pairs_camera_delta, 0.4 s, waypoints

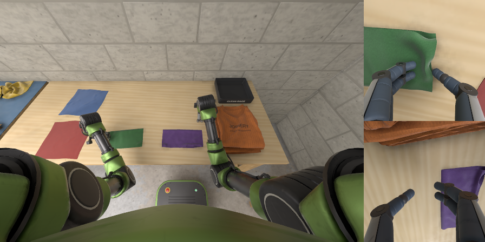R 118 -31 820, 0 53 85, -2 85 -53, 40, tips 0 -29 146, 12 28 146, -12 28 147. L -524 120 814, 6 52 85, -100 10 1, 32, tips 0 24 143, 12 -25 146, -12 -25 145. Base. Head 0 58. Camera 771, 0 -53 -85

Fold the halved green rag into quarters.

R: position x=+0 y=+0 z=+0 grip=-1 thumb thumb_x=+0 thumb_y=+0 thumb_z=+0 index index_x=+0 index_y=+0 index_z=+0 middle middle_x=+0 middle_y=+0 middle_z=+0 | L: position x=+3 y=+1 z=+1 rotation rx=+0.0 ry=+0.4 rz=-0.2 grip=+3 thumb thumb_x=+0 thumb_y=+3 thumb_z=+2 index index_x=+0 index_y=+0 index_z=+1 middle middle_x=+0 middle_y=+0 middle_z=+1 | base forward=+0 left=+0 turn_left=+0.0
